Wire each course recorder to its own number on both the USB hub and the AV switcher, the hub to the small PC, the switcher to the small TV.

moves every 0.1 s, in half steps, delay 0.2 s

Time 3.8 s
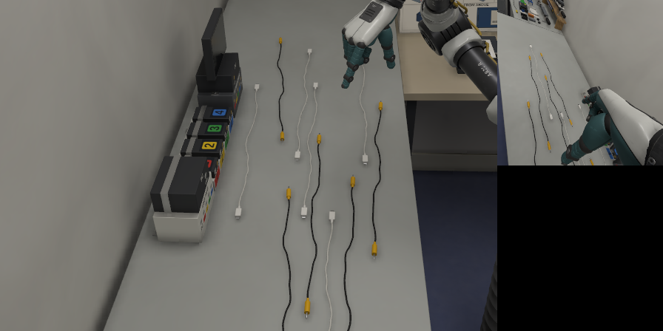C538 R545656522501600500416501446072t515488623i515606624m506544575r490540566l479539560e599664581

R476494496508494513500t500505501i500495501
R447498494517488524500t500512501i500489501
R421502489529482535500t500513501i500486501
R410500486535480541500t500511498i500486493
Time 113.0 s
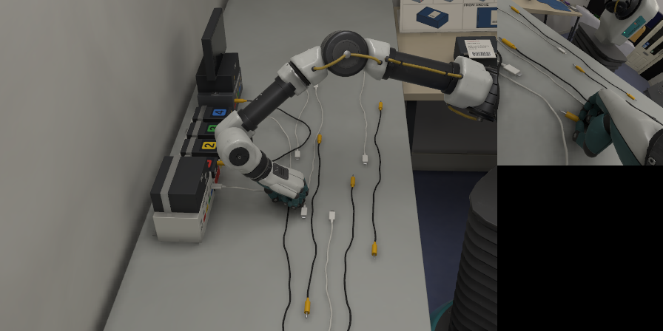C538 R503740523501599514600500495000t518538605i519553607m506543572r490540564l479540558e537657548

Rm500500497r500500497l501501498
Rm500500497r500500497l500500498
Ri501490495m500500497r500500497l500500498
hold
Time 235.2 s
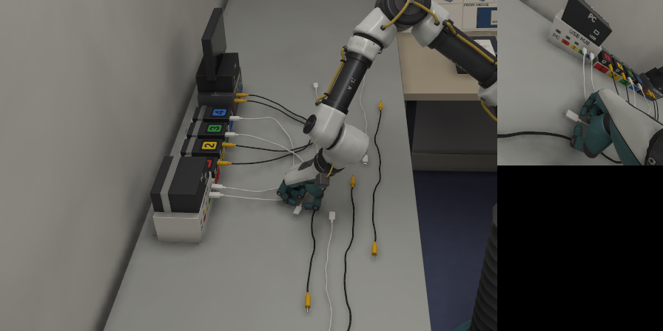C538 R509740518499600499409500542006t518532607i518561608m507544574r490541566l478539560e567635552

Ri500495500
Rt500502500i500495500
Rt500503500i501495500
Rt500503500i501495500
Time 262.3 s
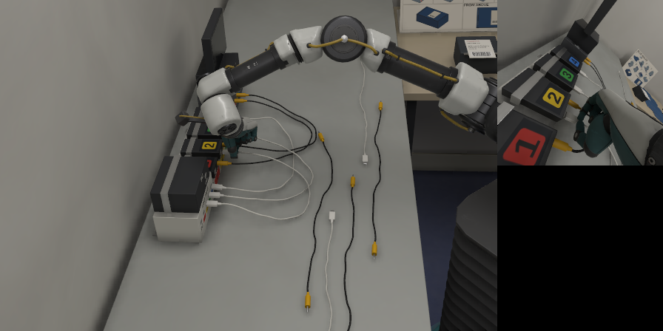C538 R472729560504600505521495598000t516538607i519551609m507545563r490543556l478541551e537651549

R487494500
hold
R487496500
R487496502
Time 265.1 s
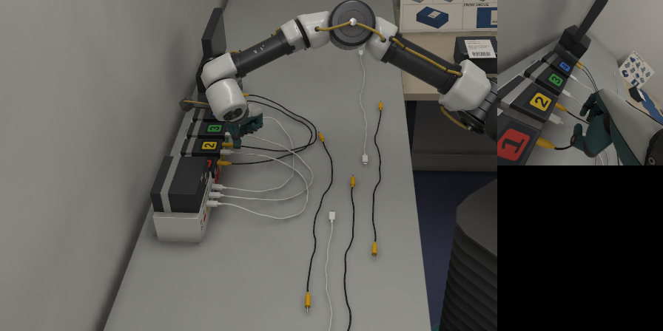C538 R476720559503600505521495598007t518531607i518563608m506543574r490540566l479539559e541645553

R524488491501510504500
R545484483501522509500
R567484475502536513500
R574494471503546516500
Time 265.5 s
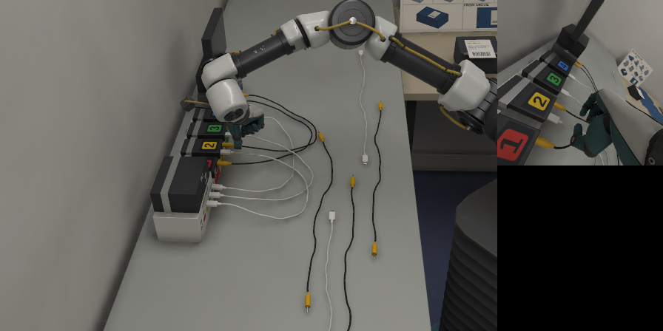C538 R479719557501600505527495596007t518531607i518563608m506543574r490540566l479539559e543643554

R573502469505552518500
R569510468507554517500
R565520466510554516500
R564528466512556516500
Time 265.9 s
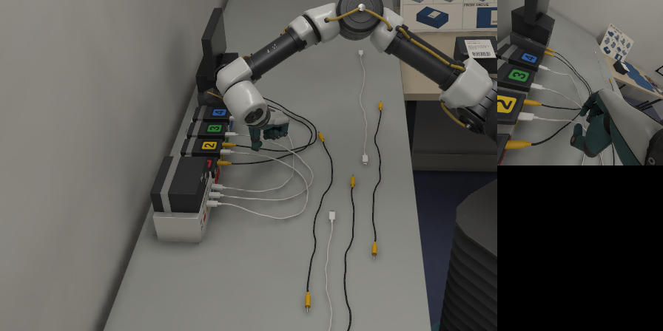C538 R494720551490599511561497579007t518531607i518563608m506543574r490540566l479539559e546640558

R560538465513558517500
R555544465516558516500
R545546470515550511500
R533540477512538508500
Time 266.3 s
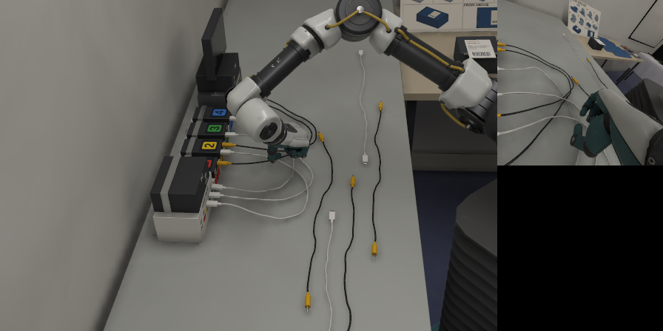C538 R505728545486596526587499549007t518531607i518563608m506543574r490540566l479539559e544642556

R519524487505522504500
R510508495501510503500
hold
hold
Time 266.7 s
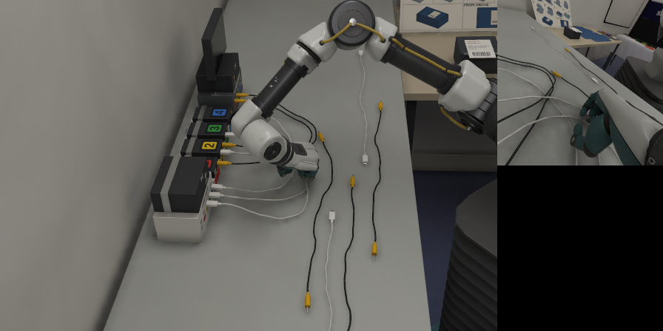C538 R508733542488594532593499537007t518531607i518563608m506543574r490540566l479539559e541644553

hold
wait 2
R501496498
hold
hold
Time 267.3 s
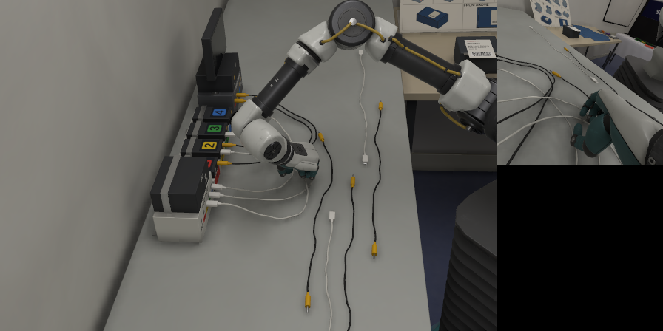C538 R508733542488594532593500537007t518531607i518563608m506543574r490540566l479539559e541644553

hold
B499500499
B494499489
B485496471
B477494455
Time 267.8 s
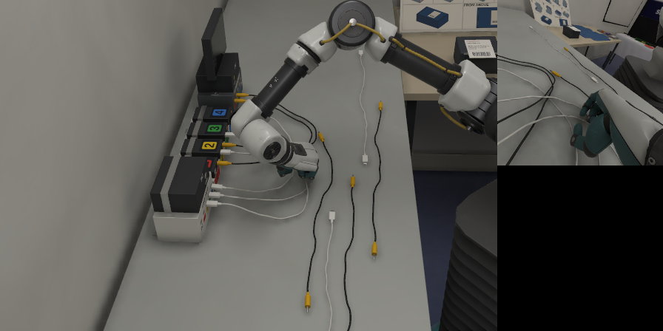C538 R508733543488594532593499537007t518531607i518563608m506543574r490540566l479539559e542644554

B472494447
B474494450
B482496464
R496498492 B492498484
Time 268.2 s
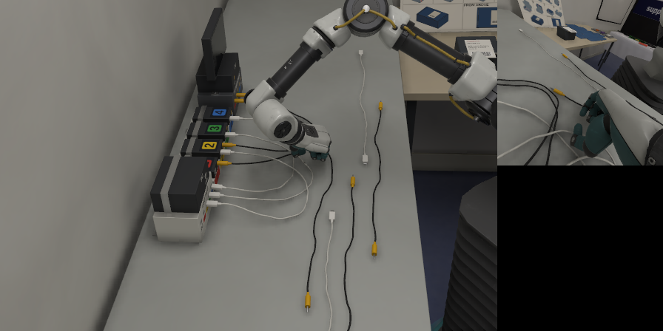C538 R525733571492594533597500523007t518531607i518563608m506543574r490540566l479539559e559644576

hold
hold
hold
hold
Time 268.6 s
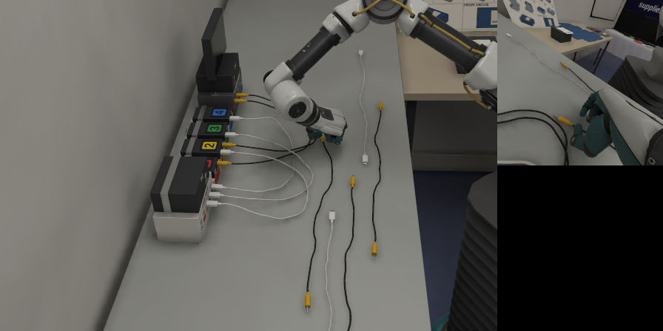C538 R528733575493594533598500520007t518531607i518563608m506543574r490540566l479539559e562644579

hold
hold
hold
hold
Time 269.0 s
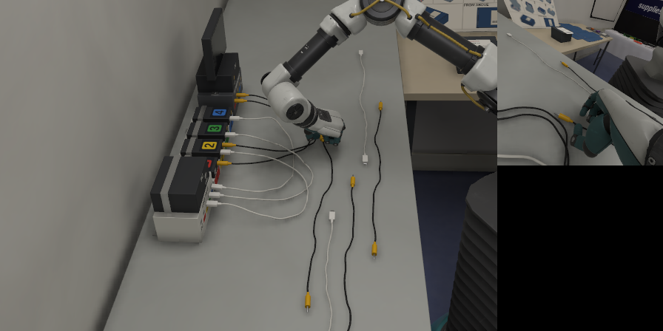C538 R527733575493594533598500520007t518531607i518563608m506543574r490540566l479539559e562644579

hold
hold
hold
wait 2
R503510516500502500500
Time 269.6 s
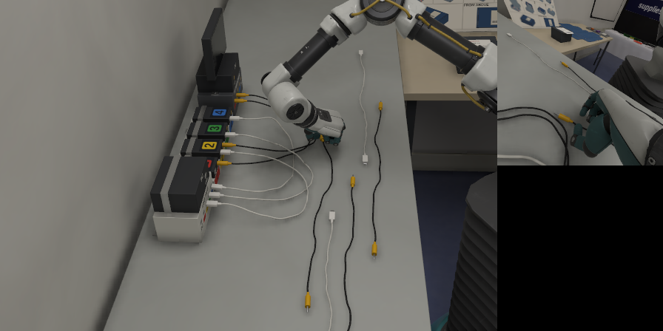C538 R527733575494594533598500520007t518531607i518563608m506543574r490540566l479539559e562644579

R502524532500504500500
R503534537
R503532524
R503520509
R502506501501500503500
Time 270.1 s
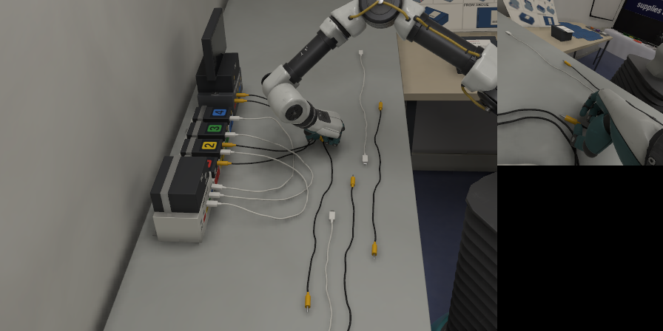C538 R527739581494594533598499518007t518531607i518563608m506543574r490540566l479539559e562649583

Rt499500500
hold
hold
Rt499504500i500495500
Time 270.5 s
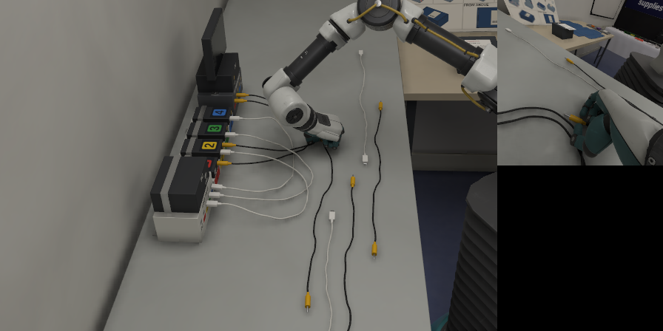C538 R527740581493594534598500518007t518531606i518563608m506543574r490540566l479539559e561649583

hold
Ri501495500
Rt500503500i501495500
Ri501495500
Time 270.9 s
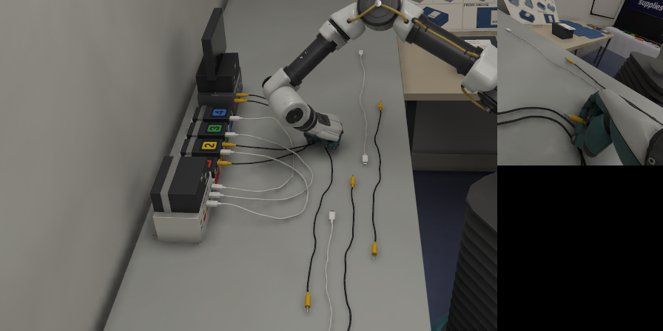C538 R527740581493594534598500518002t518534606i518559608m506543574r490540566l479539559e561649583

Rt500499500i500499500
Rt500502499i500497498m500500499r500500498l500501499
Rt500504499i501496498m500500497r500500497l501500497
R503498499t500504499l501500497
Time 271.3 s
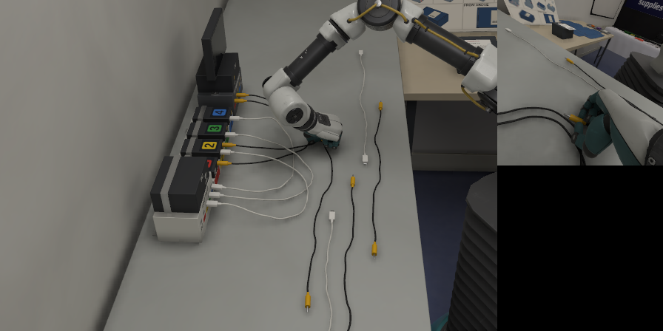C538 R527740581493594534598500518000t518534606i519556607m506544573r490540565l478539559e561649583

R503498499m500500497r500500497l501501497
R501498498m500500497r500500497l501500497
Rt500504499m500500497r500500497l500500498
R501498498m500500497r500500497l500500498
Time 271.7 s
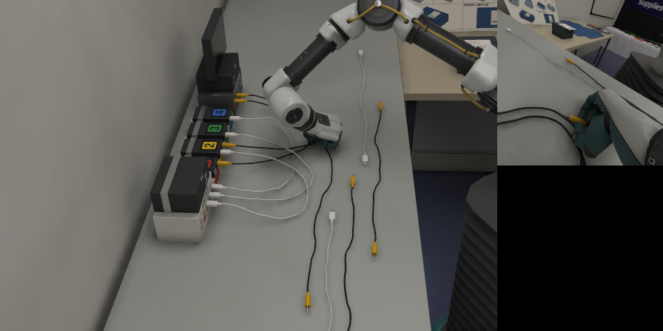C538 R527740581493594534598500518000t518535606i520555608m506544570r490540562l479540555e561649583

hold
Ri500496498m500500497r500501498l500501499
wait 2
R503494499t501511495i502489494m500501500r499501500
R503488499t502520488i504481487
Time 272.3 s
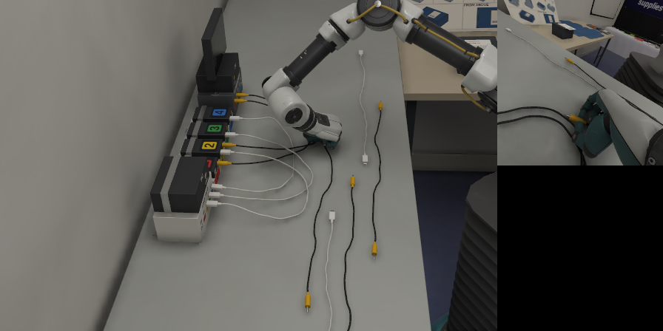C538 R527740581493594534598500518000t518535606i519556608m506544565r490541558l479540553e561649582

R503478499t504529479i507474478r500501499l500501500
R503472499t504529478i507474477m500500499r500501498l500501499
R503468499t503526481i506476480m500501498l500501498
R503472499t503521485i505478483m500500497r500501498
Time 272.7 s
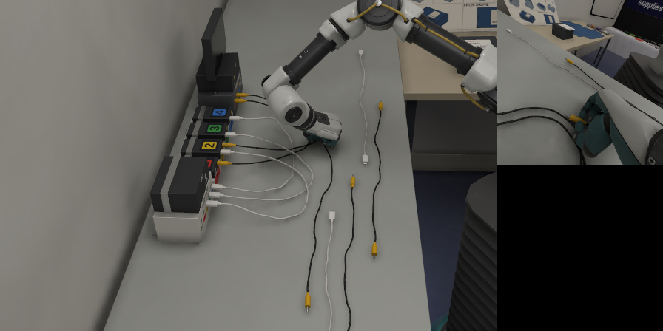C538 R527737581493594534598500518000t518537606i519556608m506544565r490542558l478541553e562648583

R503480499t502517489i504481487r500501498l500501498
Rt501513492i503485490m500501498r500501498
Rm500501499
hold
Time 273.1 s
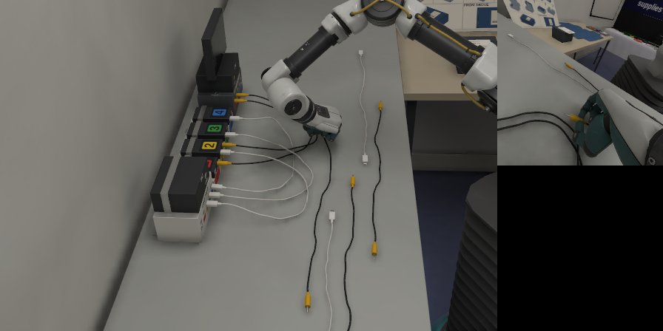C538 R527734581493594534598500518000t518537606i519556609m506545562r490543556l478542551e563647584

hold
hold
hold
R506474508501494498500
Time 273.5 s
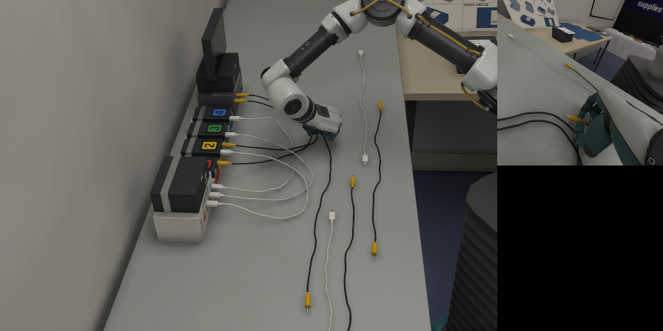C538 R527734581494594534598500518000t517537606i519556609m506546562r490543555l478542550e563647584

R506448521499486496500
R508424540496472492500
R507416557492462491500
R498422571490456493500t503517489i504482487m500499501r500500501l501500501
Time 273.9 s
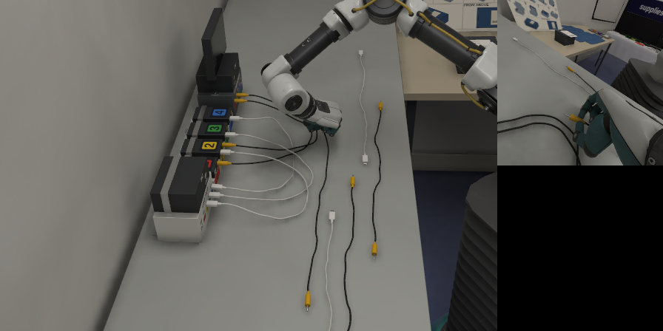C538 R527728584493594533597498524000t517537606i519556609m506546562r490543555l478542550e568645588

R486434577485452493500t503520487i504480485
R473456577484452497500t504523484i505478482
R461474576483452501500t504525481i506476479
R448494576482452505500t505527479i507474477
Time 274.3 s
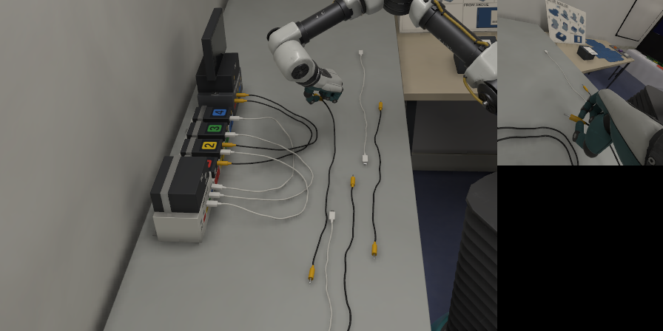C538 R526714598489597521585498553000t518537606i519556609m506545562r490543556l478542551e579647601

R440506575482450509500t505528477i507473475
R432522573484450512500
R425532568487450513500
R421540563491452514500
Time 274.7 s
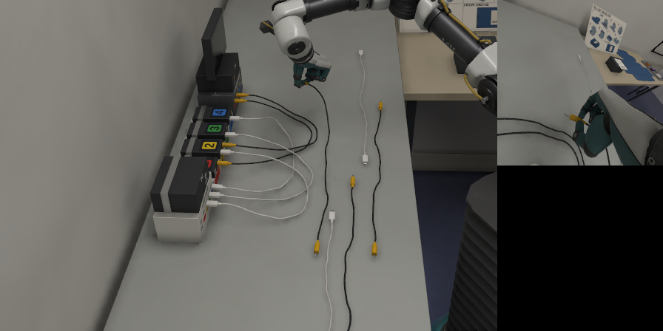C538 R513715614480598501559511580000t518538606i519556609m506545563r490543556l478542551e584656608

R420542558494452517500
R420544554498456518500
R423546551498460520500
R433536539500470519500
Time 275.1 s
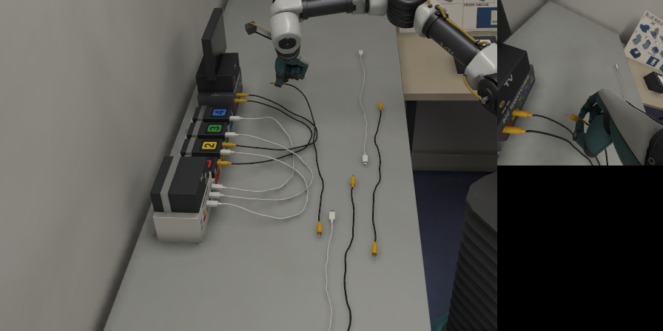C538 R499722624474596489533520592000t518538606i519556609m506545563r490543556l478542551e581660609

R449526528501480517500
R470510514
R489502503500496506500
R501496498t504526479i507473476
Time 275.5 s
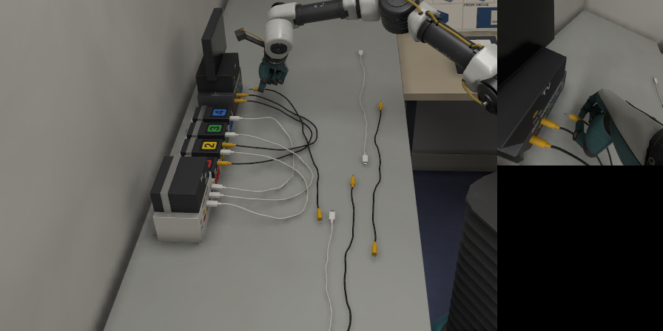C538 R485730631467593483513522597000t518538606i519556609m506545563r490543556l478542551e577662606

Rt503522483i506476480m500501499r499501499l500500499
Rt503519487i505479484m500501498r499501498l499500498
Rt502515491i504483488
Rt502513492i504485490
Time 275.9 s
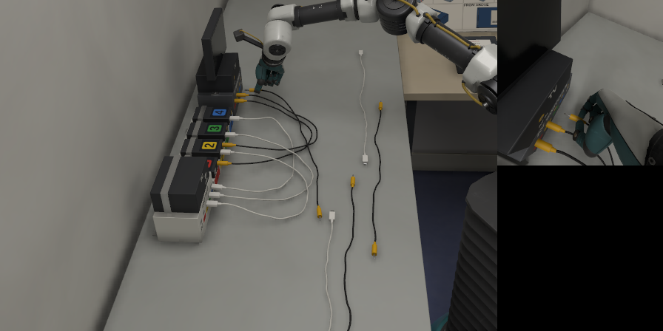C538 R485730631466592483512523597000t518538606i519556609m506546562r490544555l478542550e577662606

Rm500500501l501500501
Rr500500501
hold
hold
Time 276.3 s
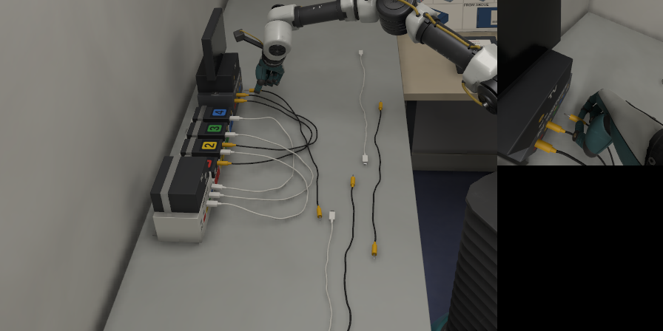C538 R485730631466592483512523597000t518537606i518555609m506546562r489544555l478542550e577662606

hold
hold
R507494498
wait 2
R507496498
hold
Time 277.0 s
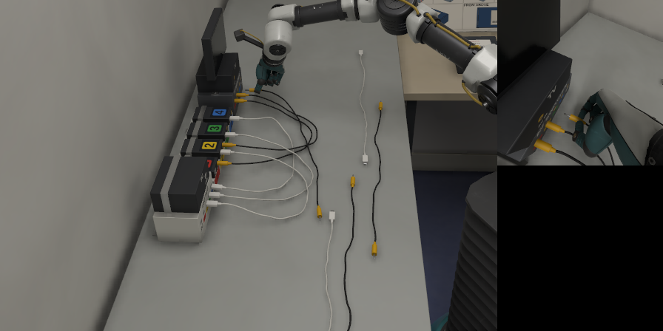C538 R485730631466592483512523597000t518537606i518555609m506546562r489544555l478542550e577662606

hold
R496494501
R484494503501500503500
R482494505
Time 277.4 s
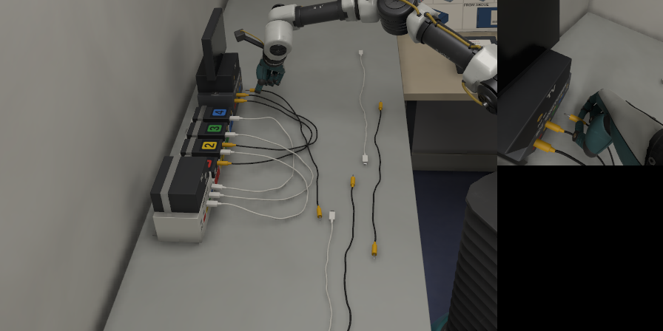C538 R484730631465592483512523597000t518537606i518555609m506546562r489544555l478542550e577662606

R487494502
R494494500
R496494499
R498496499
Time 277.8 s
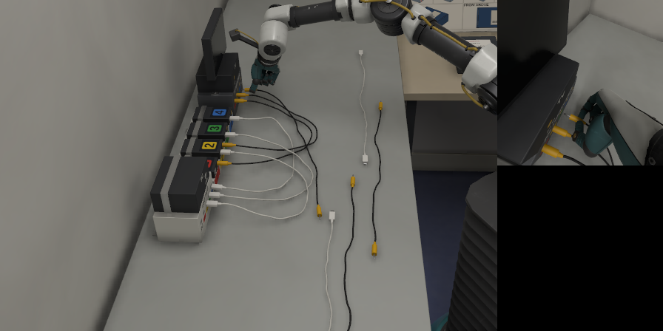C538 R481730632465592483512522597000t518537606i518555609m506546562r489544555l478542550e572661602

R500494500
R500496500
R499496497
R498496499
